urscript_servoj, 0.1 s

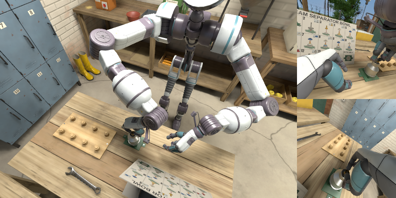R joints 122 23 -113 94 83 -105 160, 719 -115 117, 0 0 -100, -1 -100 0, 3, tips 24 43 132, 26 77 135, 9 56 79. L joints 54 49 -41 117 52 -47 64, 679 80 94, -1 -70 -71, -100 1 0, 19, tips 21 -30 153, 22 -85 155, 9 -54 93. Torso joints 474. Base. Camera 1013 90 899, -56 -23 -79, -40 92 2
servoj([2.1208, 0.4068, -1.9725, 1.6410, 1.4548, -1.8294, 2.7848]) # right
rq_move(248) # right
set_thumb([0.024, 0.043, 0.132]) # right
set_index([0.026, 0.077, 0.135]) # right
set_middle([0.009, 0.056, 0.079]) # right
servoj([0.9384, 0.8541, -0.7239, 2.0380, 0.9100, -0.8184, 1.1252]) # left
rq_move(214) # left
set_thumb([0.021, -0.030, 0.153]) # left
set_index([0.022, -0.085, 0.155]) # left
set_middle([0.009, -0.054, 0.093]) # left
set_torso([0.474])
set_base([0.000, 0.000, 0.0000])

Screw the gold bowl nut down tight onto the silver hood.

servoj([2.1394, 0.3976, -2.0031, 1.6421, 1.4694, -1.8032, 2.7817]) # right
rq_move(247) # right
set_thumb([0.024, 0.042, 0.132]) # right
set_index([0.026, 0.078, 0.135]) # right
servoj([0.9382, 0.8527, -0.7250, 2.0357, 0.9099, -0.8181, 1.1244]) # left
set_base([0.000, 0.000, 0.0001])
